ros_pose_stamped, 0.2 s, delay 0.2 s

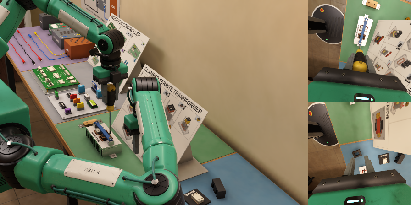R 439 -303 181, -1 1 -100, 99 -16 -1, 30. L 478 -66 240, 0 0 -100, 100 -8 0, 31. Camera -213 -1099 922, 57 66 -49, 77 -63 6
right_pose: {position: {x: 0.4390, y: -0.3030, z: 0.1808}, orientation: {x: -0.761, y: -0.649, z: 0.000, w: 0.005}}
right_gripper: {position: 0.0302}
left_pose: {position: {x: 0.4783, y: -0.0663, z: 0.2396}, orientation: {x: -0.735, y: -0.678, z: 0.001, w: 0.001}}
left_gripper: {position: 0.0314}

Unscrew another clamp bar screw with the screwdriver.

right_pose: {position: {x: 0.4540, y: -0.2181, z: 0.1810}, orientation: {x: -0.761, y: -0.649, z: 0.000, w: 0.004}}
left_pose: {position: {x: 0.4711, y: 0.0061, z: 0.2898}, orientation: {x: -0.741, y: -0.672, z: 0.002, w: 0.001}}
left_gripper: {position: 0.0000}
